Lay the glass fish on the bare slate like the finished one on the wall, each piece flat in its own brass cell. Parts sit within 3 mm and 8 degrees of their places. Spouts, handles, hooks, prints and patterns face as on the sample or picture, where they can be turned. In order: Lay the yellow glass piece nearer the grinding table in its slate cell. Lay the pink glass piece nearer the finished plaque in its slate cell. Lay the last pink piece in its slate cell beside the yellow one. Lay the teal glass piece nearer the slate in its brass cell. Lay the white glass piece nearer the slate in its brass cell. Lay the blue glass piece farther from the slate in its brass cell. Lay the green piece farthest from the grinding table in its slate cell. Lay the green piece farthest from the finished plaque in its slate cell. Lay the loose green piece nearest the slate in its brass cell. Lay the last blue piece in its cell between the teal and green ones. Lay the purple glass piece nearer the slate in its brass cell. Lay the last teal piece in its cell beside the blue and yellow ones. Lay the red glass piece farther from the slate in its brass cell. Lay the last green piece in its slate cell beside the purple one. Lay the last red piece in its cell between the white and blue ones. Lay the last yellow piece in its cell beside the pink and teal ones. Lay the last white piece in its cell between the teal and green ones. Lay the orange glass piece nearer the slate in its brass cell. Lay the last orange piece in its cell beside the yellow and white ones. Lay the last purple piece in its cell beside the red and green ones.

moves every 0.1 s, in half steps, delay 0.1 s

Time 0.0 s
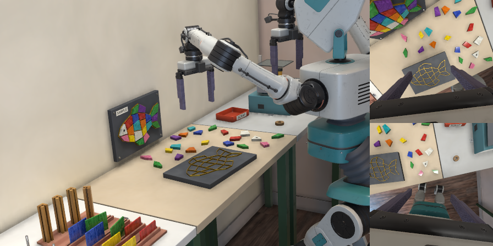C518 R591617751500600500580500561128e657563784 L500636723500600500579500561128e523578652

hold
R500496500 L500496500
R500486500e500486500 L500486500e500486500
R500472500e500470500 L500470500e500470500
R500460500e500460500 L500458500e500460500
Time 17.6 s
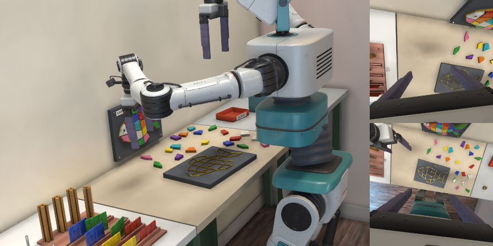C518 R519584693500600500551500586128e568530749 L450647665505600507530492595128e471594592

L484496488491502507500
L491496493494500505500
L496498496496500502500
hold
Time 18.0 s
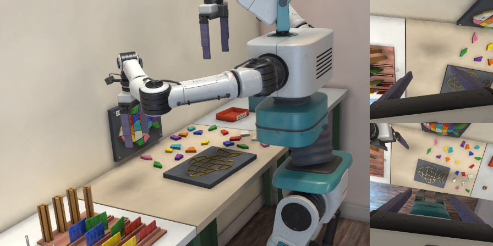C518 R519584693500600500551500586128e568530749 L446646663500600500531500595128e471593593

hold
R500500500500500500460 L500500500500500500460
R500504502500502500460 L500502502500500500460
R497516512500506500460 L501506510500500502460
R495530523500512500500 L501512522
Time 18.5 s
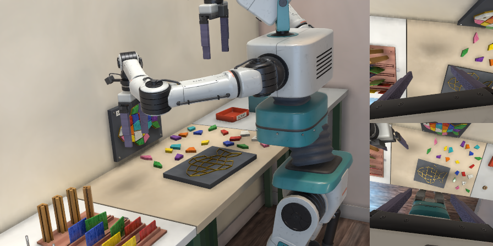C518 R519586694500600500552499585109e568530750 L446646663500600500531500595115e471593594

R492548537500520500460 L500520538502500502460
R490566551500526500460 L500526550502500504460
R487580562500530500471e513526545 L499530561503500506461
R485586566500534500500e513526543 L500534566503500506500
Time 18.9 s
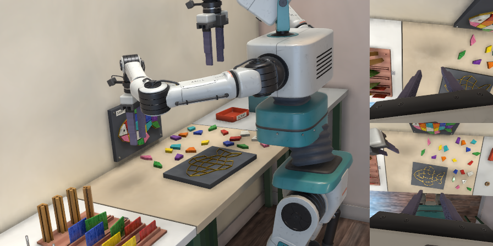C518 R517599705500600500567499574040e569535758 L446652674497600501531500595037e469595602

R486588568500536500500e511528543 L500536566503500506500
R486590570500536500500e509530541 L500536566501500506500
R486590570500536500500e509532539 L500534568503500506500
R488590568500536500500e506534536 L500534568503500508500
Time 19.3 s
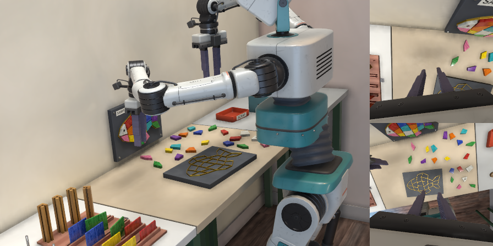C518 R514617718501600500583499556040e571541767 L446659686494600502531500595037e469598614

R488590568500536502500e504534532 L500536566503500508500
R486590568500536502500e501534530 L500534568503500506500
R486590570500536500500e497536527 L500534568503500506500
R486590570500536500500 L500536568503500506500
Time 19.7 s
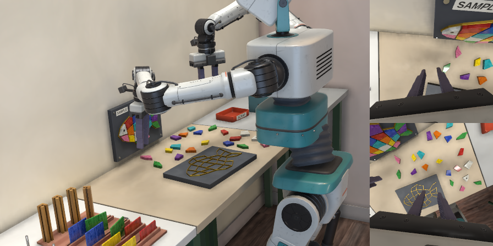C518 R511637733500600500595500531040e571549774 L446666701490599503531500595037e470601628

R486588570502536502500 L500536566503500506500
R484588568502536502500e495552527 L500534566503500508500
R486590568500536500500e495562529 L500534568503500508500
R486590568500536500500e497570529 L500534568503500506500
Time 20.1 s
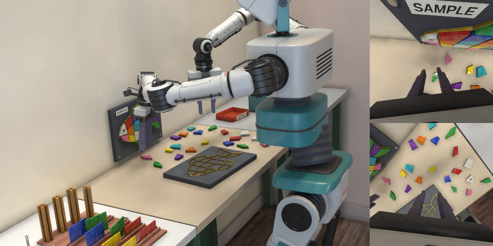C518 R508659750501600499600499501040e570561779 L446675718485599505531501595037e475604642

R487582564500532502500e501568526 L499530563503500506500
R489572558502528502500e496558517 L498528555503500506500
R491560545502524502500e495540509 L499522542503500506500
R492550533500518502500e497536506 L500518532
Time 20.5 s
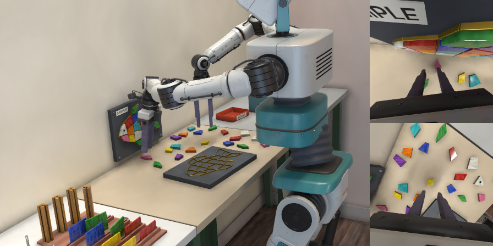C518 R505674761500600500598500481040e569574783 L446681729482598506531500595037e483606655

R494540521500510500500e501540508 L498514520
R497532512500506500500 L501512512
R499524506 L501508506
R500518502 L500506504
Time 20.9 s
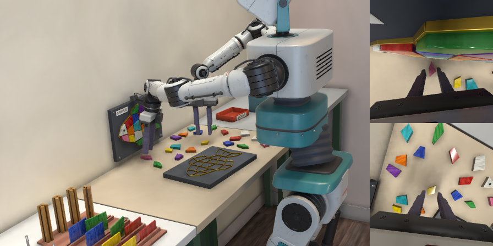C518 R505682765500600499596499473040e569580784 L446684733481598506531500595037e486607659

R500514500
R500510500 L500502500
hold
R500502500
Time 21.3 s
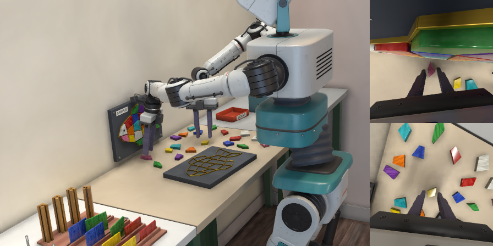C518 R505685765500600500596500473040e568581784 L446684733480598506531500595037e486607660

hold
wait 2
E491501
E468505
E439510
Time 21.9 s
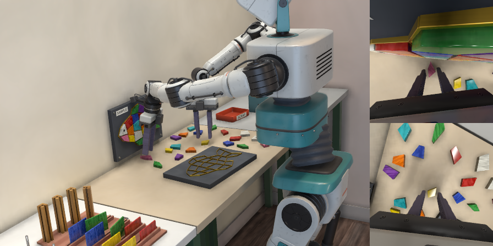C518 R505685765500600500596500473040e568582784 L446684733480598506531500595037e486607660

E418513
E418513
E439510
hold
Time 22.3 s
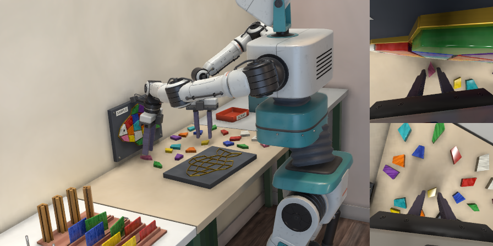C518 R505685765500600500596500473040e568581784 L446684733480598506531500595037e486607660

hold
hold
hold
hold
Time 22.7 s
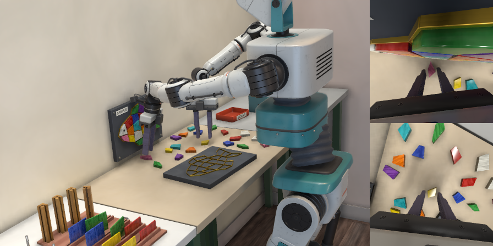C518 R505685766500600500596500473040e568581784 L446684733480598506531500595037e486607660

hold
R500508500 L499510503501500502500
R500516500 L499518503501502502500
R500522500503500501500 L500522500
R500520500 L498520501
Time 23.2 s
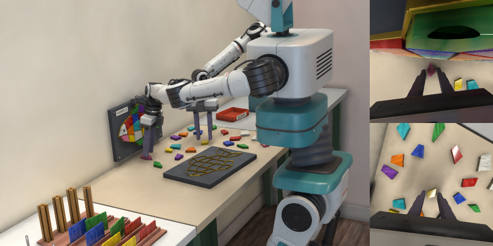C518 R505688766500600500596500473040e567583784 L446687733480598507532500595037e487609660

R502514499 L498514501
R501508502 L500508500
hold
hold
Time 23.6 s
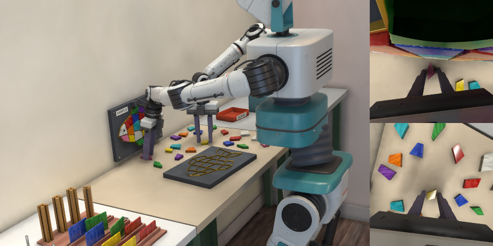C518 R505690766500600501596500473040e567584784 L446690734480598507532500595037e488610661

hold
R500500500500500500484 L500500500500500500484
hold
hold
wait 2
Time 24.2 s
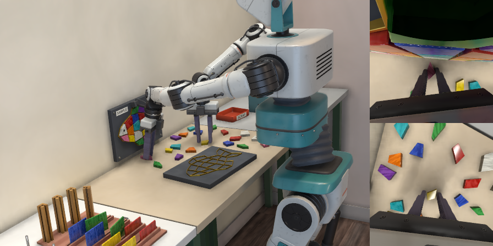C518 R505690766500600501596500473029e567584784 L446690734480598507532500595026e488610661

hold
R499492498500500500494 L500496500500500500494
R499478498 L500488500
R503462489500496500500 L500480500
R505454474499488498500 L500472500
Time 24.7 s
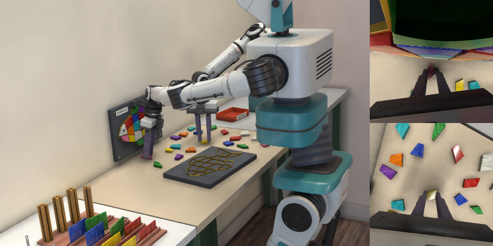C518 R505686765500600501597500475029e568582784 L446687734480598507532500595026e487609660

R508458451499476498500 L500470500
R513472427500464500500 L500476500
R518484408500456500500 L500486500
R520494396499450498500e468484477
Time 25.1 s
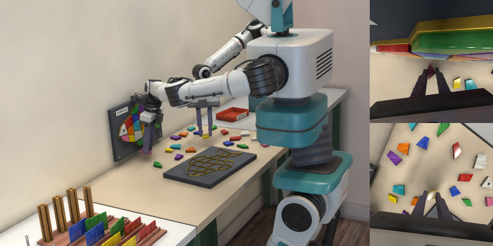C518 R508679750500600501600500499029e566577782 L446682734480598507532500595026e485606659

R520500388499446498500 L500498500
R521502386499446498500
R523500385497446499500
R522500387498446501500
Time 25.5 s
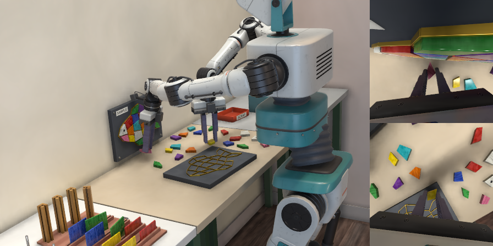C518 R512679725500600500592500539029e556576775 L446682734480598507532500595026e485606659

R520500393498448501500
R518500401499452498500e451496445
R516500416499460498500e458500448
R511502436500470500500e470504464
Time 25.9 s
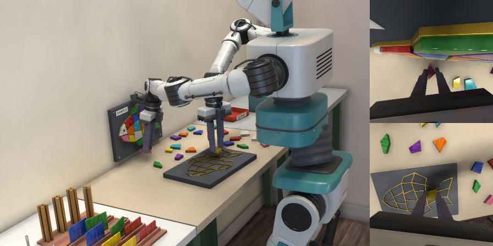C518 R516679704501600501572499569029e546576763 L446682733480598507532500595026e485607659

R507504456498478501500e479504473
R504508475498486501500e488506484
R502510487
R501508495499498498500
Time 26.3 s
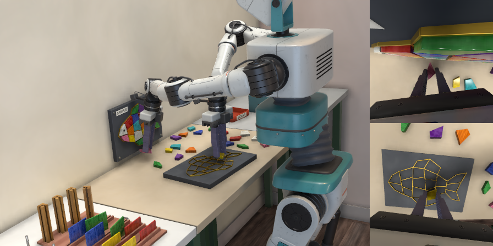C518 R517680697500600500564500577029e543577759 L446682734480598507532500595026e485606659

R501506497
R500506500
hold
hold
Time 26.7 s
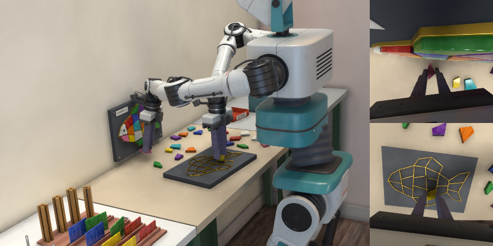C518 R517682697501600500564500577029e542578759 L446682734480598507532500595026e485606659

hold
hold
R498506501501498502500
R497512499
R499516498
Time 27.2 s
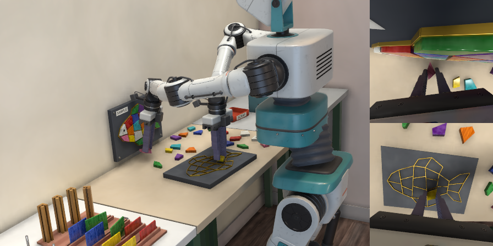C518 R517683697500600500563500578029e542579758 L446682734480598507532500595026e485606659

R500514500
R501510502
R500506500
hold
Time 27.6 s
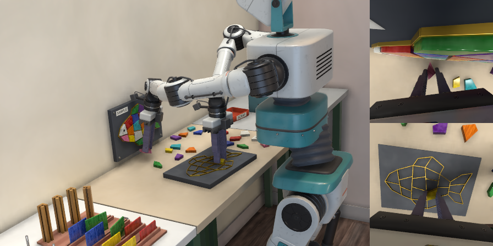C518 R517685697500600500563500578029e541580758 L446682734480598507532500595026e485606659

hold
hold
R500502500500500500522
hold
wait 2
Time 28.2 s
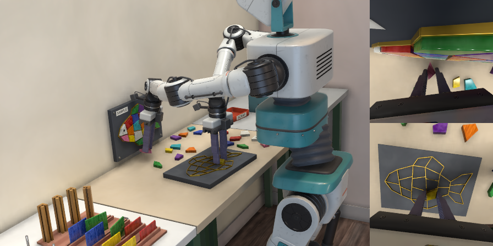C518 R517685697500600500563500578051e541580758 L446682734480598507532500595026e485606659

hold
hold
R500496500 L500496500
R501488502 L500492500
R507480508501508502500 L507486491500496500500
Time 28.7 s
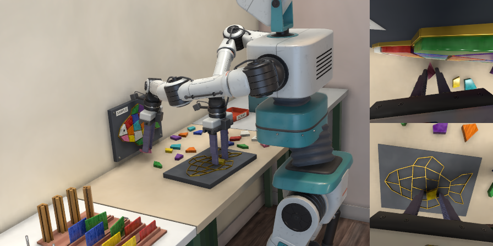C518 R517684697500600500563500578051e542580758 L446681734480598507532500595026e485606659

R515478517501518502500 L517484481500492500500
R529480529501534502500 L530486464500486500500
R543486545503552501500 L546492448499480498500
R554492556503566501500 L558496433499474498500e469516432
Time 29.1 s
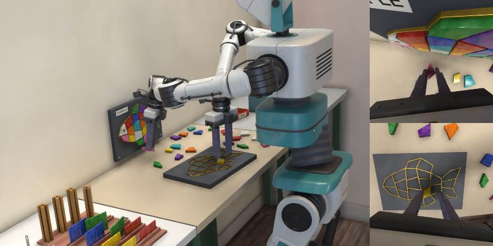C518 R525680705499600502584500554051e547576764 L454678725479598505520500598026e479606649

R562498566503576501500 L565500422499468498500
R567500570503582501500e556488553 L571500416499466498500
R569500571504582500500 L574502417498466497500
R568498569506582499500 L572502418498466497500
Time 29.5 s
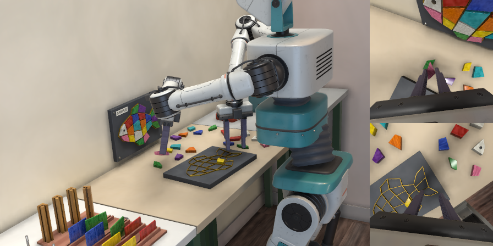C518 R539680720500600505600500497051e559573776 L469678707478598500495499600026e474610634

R567500570505582497500 L571502416498466497500
R567500570503582498500e597526562 L573500415499466498500
R567500570503582498500e612542560 L574500417499464498500
R566500568504580495500e616542550 L570500422497466499500e498508464
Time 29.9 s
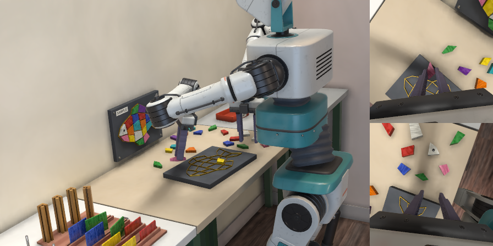C518 R554680735504600506579500439051e580578789 L485678689479598495470498595026e473613623

R557500562504572495500e614540535 L562502428496470498500e495494473
R548502550502560496500e601536522 L552504439498474497500e494490478
R538506540503546498500 L542504452499480498500e495488484
R526510529503532498500 L529506467497486499500e496488493
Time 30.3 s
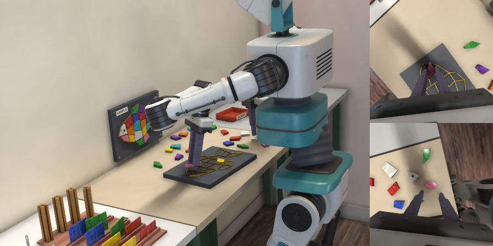C518 R563680746509600505548500412051e603585795 L495679677481598491454499589026e472612617

R516516516501518497500e530516503 L516508479497492499500
R508518509502510499500e518522503 L508510490499496498500
R503518505e506520503 L504510495
R501516502500502500500e500512500 L503506498
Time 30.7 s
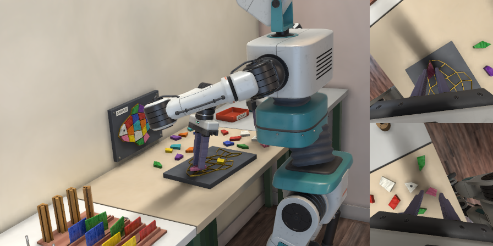C518 R565684747510599505542500409051e607589795 L497680675482598490452500587026e471612617

R500512500e497506502 L502506499
R500506500e498504497
R500502500
R500502500
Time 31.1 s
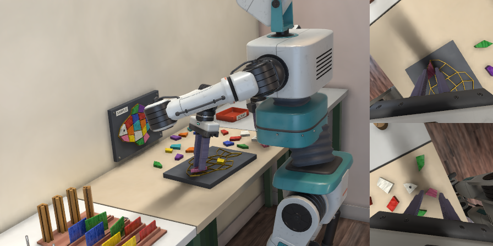C518 R565685747510599504541500409051e607590795 L497681675482598490452500588026e472612617

hold
hold
hold
R500506500 L500506500
R500512500 L500512500501498502500
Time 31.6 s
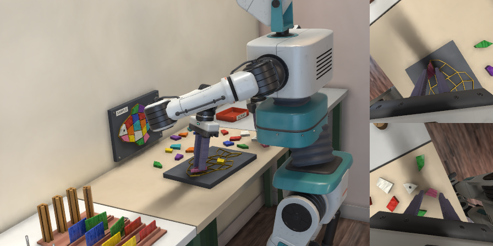C518 R565686747510599504541500409051e607590795 L497682675482598490452500587026e472612617

R501516502 L500516500
R501516502 L500514500
R500512500 L500510500
R500506500 L500506500
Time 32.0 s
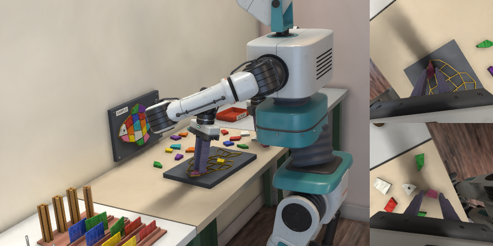C518 R565689747510599504541500409051e606592795 L497685675482598490451499587026e472614616

R500502500500502500500
hold
hold
R500500500500500500484 L500500500500500500527
hold
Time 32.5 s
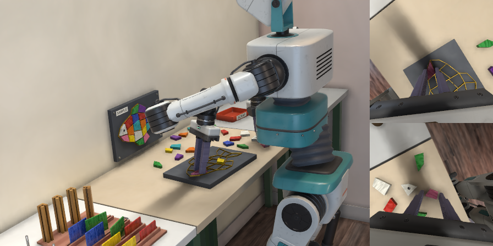C518 R565689747510599504541500409051e606592795 L497685675481598490451499587026e472614616

hold
hold
hold
hold
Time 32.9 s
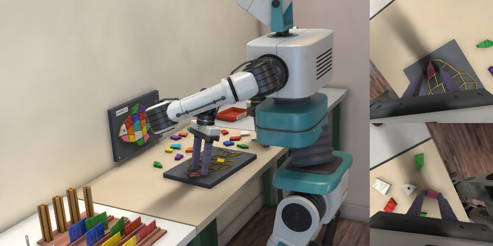C518 R565690747510599504541500409040e606592795 L497685675481598490451499587053e472614616

R500492500 L498496501
R499478498500498500494 L498490501
R494464494500490500500 L496482509501496497500
R486454488500478500500 L494478522502492496500
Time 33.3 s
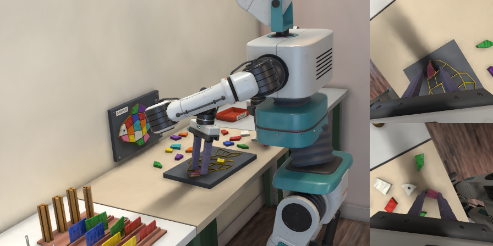C518 R565685747509599504543500410040e606590795 L496683676482598490450500587053e472613617

R474458476500460500500 L489480544503486494500
R463472461502440499500 L483488566506478490500
R454486450502424499500e393482484 L477494583509472488500
R451496441500414500500e387484474 L474500594512468488500
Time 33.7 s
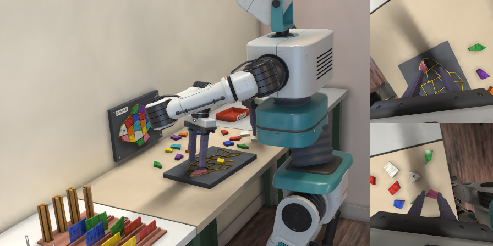C518 R559679741507599508571501430040e590586793 L494680686489599491439500580053e472612624

R451500436497408499500e394488465 L473502600513466487500
R450500434497406499500 L472502602515466486500
R450500434498406501500 L471500601516466488500
R452500433498406501500 L471500601516466491500
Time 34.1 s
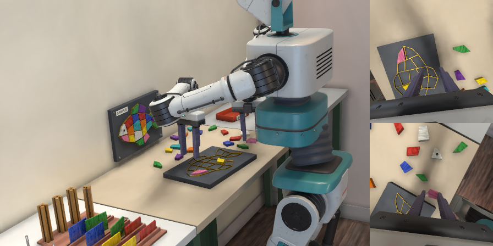C518 R546679725500599511600500501040e568584784 L487680711502600500419501559053e476614636

R452500433498406501500 L472500602517464493500
R453500435498406501500e436488447 L471498605519464493500
R453498432498406501500e442484446 L470498603520466495500
R453498432500406500500e448486452 L470498603520466495500
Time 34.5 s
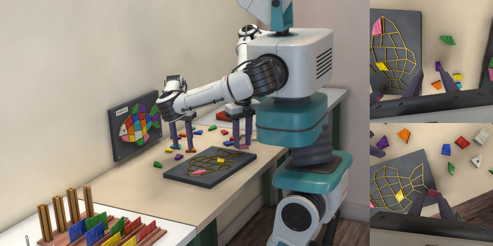C518 R536679710493599508575500566040e554582773 L481680733506599513407501536053e481614649

R457500435500410500500e454494450 L472498598519466496500
R464500440498418501500e465492456 L474498590518468499500
R471500450498432501500 L477502576514474501500
R477500460498446501500 L483502561513480502500
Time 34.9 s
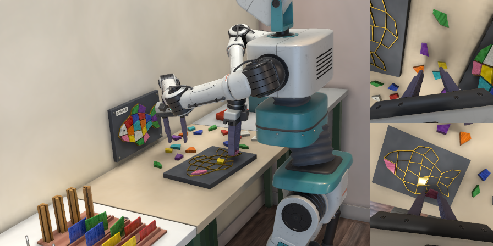C518 R529679699490599503529500596040e545580763 L476679750505597525401501516053e489612661

R484504472500462500500 L488508542510486501500
R490506483500478500500 L492514526505492501500
R495508491498488501500 L494518513504496502500
R498508497 L497518506
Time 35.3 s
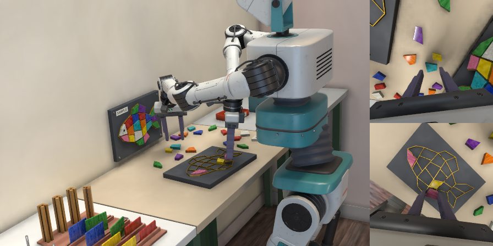C518 R525679693490599501505500600040e543581761 L474682758503595530400501507053e493612666

R500508500500498500500 L498514504
R500506500 L501510502
L500508500
hold
